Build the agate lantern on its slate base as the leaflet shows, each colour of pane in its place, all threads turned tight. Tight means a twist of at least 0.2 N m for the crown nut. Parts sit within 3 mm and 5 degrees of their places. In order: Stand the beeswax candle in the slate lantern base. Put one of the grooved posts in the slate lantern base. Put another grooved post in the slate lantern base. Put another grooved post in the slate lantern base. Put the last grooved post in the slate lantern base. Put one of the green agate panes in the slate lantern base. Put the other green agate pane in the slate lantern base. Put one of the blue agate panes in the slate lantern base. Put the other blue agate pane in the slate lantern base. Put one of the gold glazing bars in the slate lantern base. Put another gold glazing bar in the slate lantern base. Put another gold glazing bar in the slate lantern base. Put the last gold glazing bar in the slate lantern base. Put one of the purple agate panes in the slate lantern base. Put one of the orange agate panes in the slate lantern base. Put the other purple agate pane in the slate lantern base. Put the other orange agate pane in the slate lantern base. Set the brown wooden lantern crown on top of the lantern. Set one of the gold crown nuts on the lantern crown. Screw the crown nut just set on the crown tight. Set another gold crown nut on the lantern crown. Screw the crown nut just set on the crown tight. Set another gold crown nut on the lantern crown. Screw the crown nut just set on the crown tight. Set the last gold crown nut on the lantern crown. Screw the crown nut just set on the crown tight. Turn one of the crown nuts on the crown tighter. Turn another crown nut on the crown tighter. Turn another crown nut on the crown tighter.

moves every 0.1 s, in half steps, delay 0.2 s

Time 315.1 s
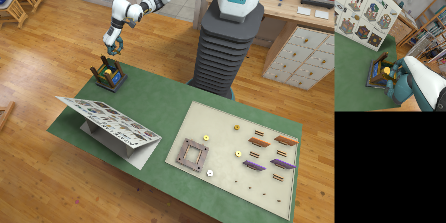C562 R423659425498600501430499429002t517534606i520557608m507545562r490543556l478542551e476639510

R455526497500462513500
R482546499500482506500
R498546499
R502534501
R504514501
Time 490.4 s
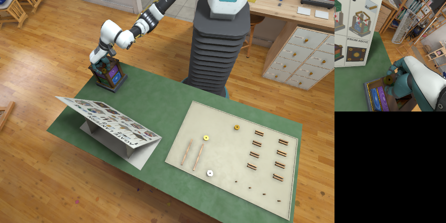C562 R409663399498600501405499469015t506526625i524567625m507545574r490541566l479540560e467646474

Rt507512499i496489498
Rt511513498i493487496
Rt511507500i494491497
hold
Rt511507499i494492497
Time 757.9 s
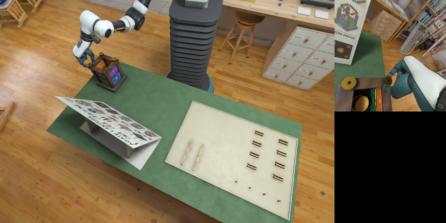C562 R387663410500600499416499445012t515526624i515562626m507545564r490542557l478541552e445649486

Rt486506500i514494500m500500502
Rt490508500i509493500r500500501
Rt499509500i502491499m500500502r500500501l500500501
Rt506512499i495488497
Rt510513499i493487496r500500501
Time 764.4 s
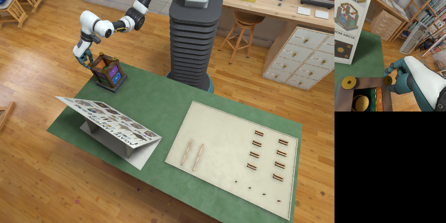C562 R387663410500600499416499445003t501533625i529557626m507545570r490541562l479540556e445650486

Rt511507498i494491496
Rt511507498i493490496
Rt512508497i493490495
Rt512509497i494490495
Rt512511497i495489495
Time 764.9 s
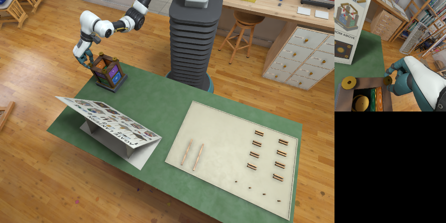C562 R387663410500600499416499445005t505531625i526558626m507545570r490541562l479540556e445650486

Ri496488496
Rt509513497i497487496
Rt503499500i497500500
Rt501496500i498503500
Rt500495499i500504499
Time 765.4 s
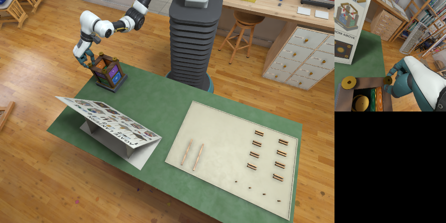C562 R387663410500600499416499445011t514527625i517562626m507545570r490541562l479540556e445650486

Rt497497499i504503499
Rt491500500i509500500
Rt486505500i513496500
Rt486507500i512493500
Rt493508500i506492500
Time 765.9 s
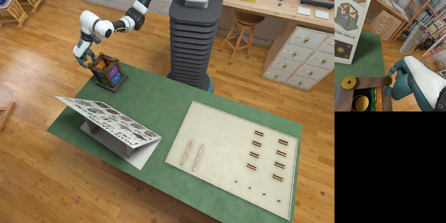C562 R387663410500600499416499445017t512523624i519565626m507545570r490541562l479540556e445650486

Rt502510500i498490499
Rt509513499i493487497
Rt510512499i493487496
Rt511507499i495490496
Ri495491496
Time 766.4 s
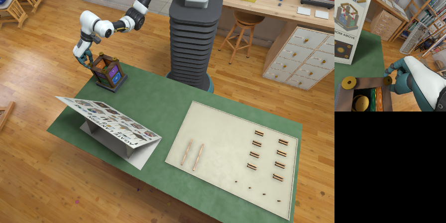C562 R387663410500600499416499445002t502533625i529556626m507545570r490541562l479540556e445650486

Rt511507499i493491496
Rt512508498
Rt512509497i493490495
Rt512510496i494489495
Rt512511496i495488495
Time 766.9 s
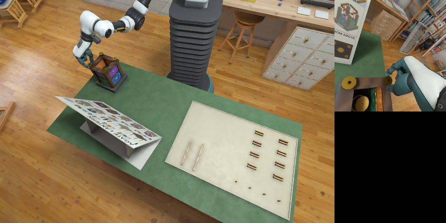C562 R387663410500600499416499445007t506530625i524559627m507545570r490541562l479540556e445650486

Ri496487496
Ri499487496
Rt502498500i499502500
Rt500495500i500504500
Rt498495500i501504500
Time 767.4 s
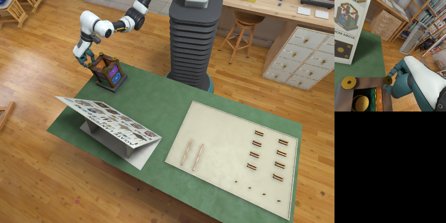C562 R387663410500600499416499445011t515527624i515562626m507545570r490541562l479540556e445650486

Rt493498500i506501500
Rt488503500i512498500
Rt486507500i514494500
Rt490508500i509493499
Rt498509500i501491499
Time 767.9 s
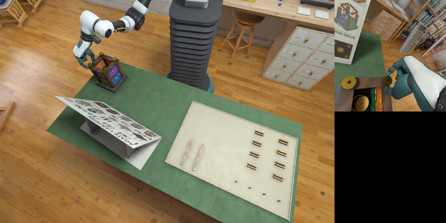C562 R387663410500600499416499445015t507524624i524564626m507545570r490541562l479540556e445650486

Rt506512499i495488497
Rt510513498i493487496
Rt511507500i494490497
Rt511507499
Ri494491496
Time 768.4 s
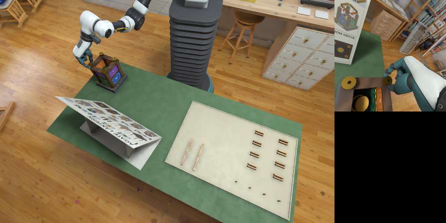C562 R387663410500600499416499445002t502533624i529556626m507545570r490541562l479540556e445650486

Rt511508498i493490496
Rt512508497i493490495
Rt512509497i493490495
Rt512511496
Rt510512497i496488496
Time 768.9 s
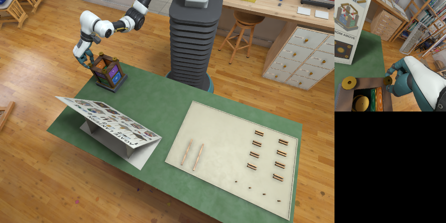C562 R387663410500600499416499445008t507529625i523559626m507545570r490541562l479540556e445650486

Rt509513496
Rt503499500i497501500
Rt501496500i499504500
Rt499495500
Rt495497500i504502500
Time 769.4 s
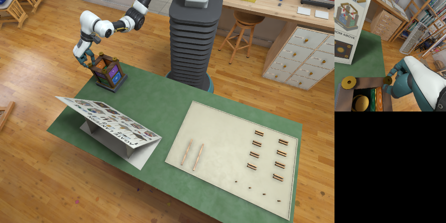C562 R387663410500600499416499445012t515526624i516563626m507545570r490541562l479540556e445650486

Rt490501500i510499500
Rt486505500i514495500
Rt487507500i512493500
Rt495509500i505492499
Rt504511500i497490498
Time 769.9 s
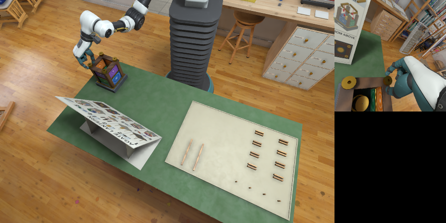C562 R387663410500600499416499445013t503526625i528562627m507545570r490541562l479540556e445650486

Rt510513499i493487496
Rt511508499i493489497
Ri494490497
Rt511507499i494491496
Rt511507498i494491495
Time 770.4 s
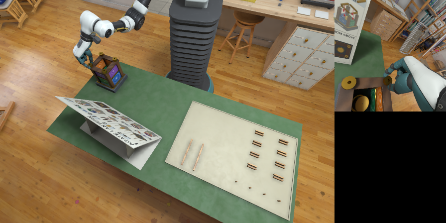C562 R387663410500600499416499445002t503533625i528556626m507545570r490541562l479540556e445650486

Rt512508497i494490495
Rt512509497i493490495
Rt512510497i494489496
Ri495488496
Rt510513497i497488496
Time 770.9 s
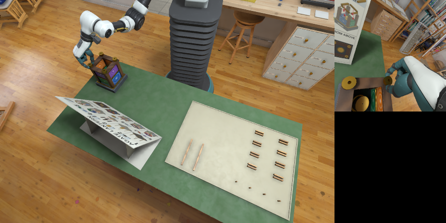C562 R387663410500600499416499445009t508529624i522560626m507545570r490541562l479540556e445650486

Rt503500500i496500500
Rt502497500i498502500
Rt500495499i499504499
Rt498496499i502503499
R502498501t492499500i507501500
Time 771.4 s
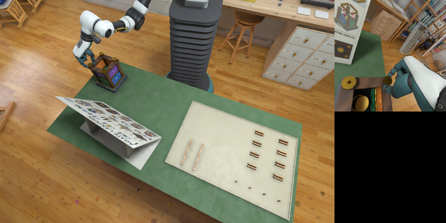C562 R387663410500600499416499445014t515525625i515563627m507545570r490541562l479540556e445650486

Rt487504500i512497500
Rt486507500i513493500
Rt492508500i509492500
Rt501510500i501491499
Rt508512499i494488497
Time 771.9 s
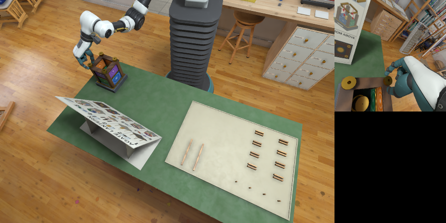C562 R387663410500600499416499445011t501527624i529561626m507545570r490541562l479540556e445650486

Rt510512499i492487496
Rt511507500i494490497
Rt511507499i495491496
Ri494491496
Rt511508498i493491496
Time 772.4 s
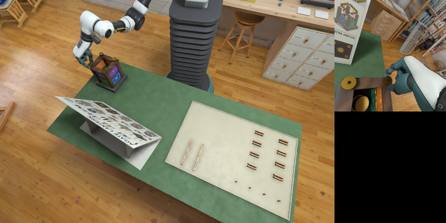C562 R387663410500600499416499445003t503532625i528556626m507545570r490541562l479540556e445650486

Rt512509497
Rt512510497i494490496
Rt512511496i495489495
hold
Rt509513497i498488496
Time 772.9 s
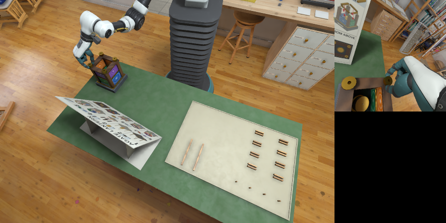C562 R387663410500600499416499445009t509528625i521560627m507545570r490541562l479540556e445650486

R504494501t503499500i498502500
Rt502496500i499505500
Rt499496500
Rt494498500i505502500
Rt488502500i510498500
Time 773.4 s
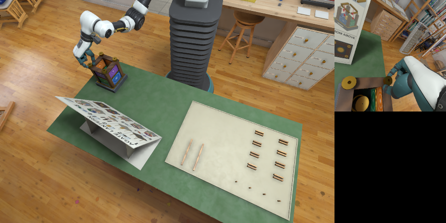C562 R387663410500600499416499445015t515525624i516564626m507545570r490541562l479540556e445650486

Rt486506500i514494500
Rt489508500i511492500
Rt497509500i504492499
Rt505511499i496489497
Rt510512498i492487496
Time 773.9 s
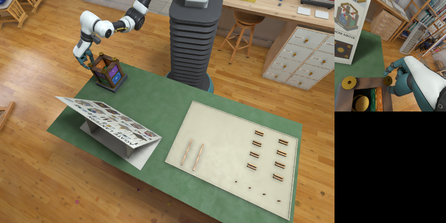C562 R387663410500600499416499445008t500529625i531559626m507545570r490541562l479540556e445650486

Rt511507499i493490497
hold
Rt511507499i495491496
Rt511508498i494491496
Rt512509498
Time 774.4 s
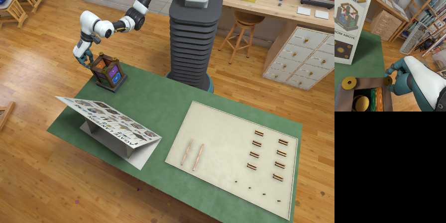C562 R387663410500600499416499445004t503532625i527556626m507545570r490541562l479540556e445650486

Rt512510497i494490495
Rt512511497i495489496
Ri495488496
Rt510513497
Rt504499500i497501500
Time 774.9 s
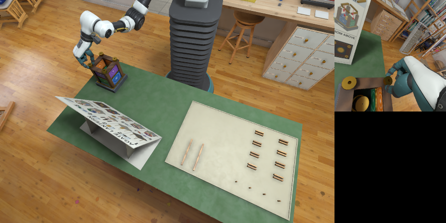C562 R387663410500600499416499445010t510528625i520561626m507545570r490541562l479540556e445650486

Rt502497499i499503499
Rt500495499i499504499
Rt497497499i503503499
Rt491500500i508500500
Rt486505500i513496500
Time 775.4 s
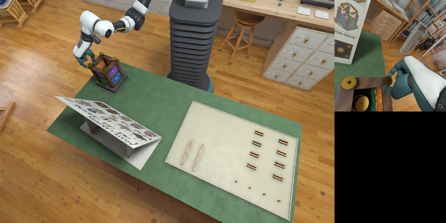C562 R387663410500600499416499445016t515524624i516564626m507545570r490541562l479540556e445650486

Rt486507500i512493500
Rt493508500i507492500
Rt502510500i499490499
Rt509512499i494487497
Rt510512499i492488496
